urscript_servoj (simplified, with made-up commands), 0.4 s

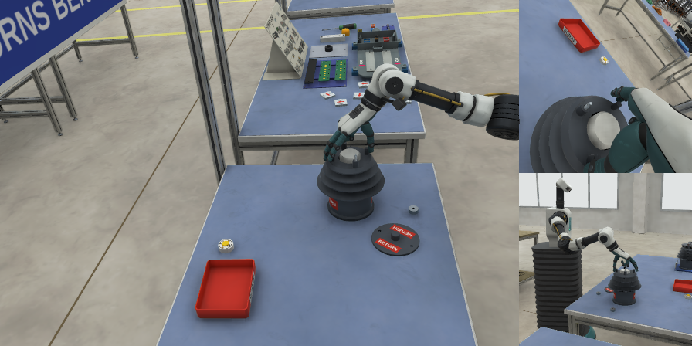R joints 37 57 70 62 -79 -22, 501 -612 193, -1 0 -100, 100 8 -1, 96, tips 15 -2 124, 23 125 114, 4 128 121, -10 40 67, -21 39 60. Torso joints 345. Base. Camera 881 477 923, -8 -83 -56, -98 17 -12
servoj([0.6509, 1.0020, 1.2175, 1.0848, -1.3739, -0.3773])
rq_move(0)
set_thumb([0.015, -0.002, 0.124])
set_index([0.023, 0.125, 0.114])
set_middle([0.004, 0.128, 0.121])
set_ring([-0.010, 0.040, 0.067])
set_little([-0.021, 0.039, 0.060])
set_torso([0.345])
set_base([0.000, 0.000, 0.0000])

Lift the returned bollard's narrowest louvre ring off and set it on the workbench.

servoj([0.6529, 0.9995, 1.2172, 1.0829, -1.3733, -0.3770])
rq_move(2)
set_thumb([0.015, 0.000, 0.125])
set_middle([0.004, 0.104, 0.129])
set_ring([-0.010, 0.040, 0.066])
set_little([-0.022, 0.039, 0.059])
set_base([0.000, 0.000, 0.0004])
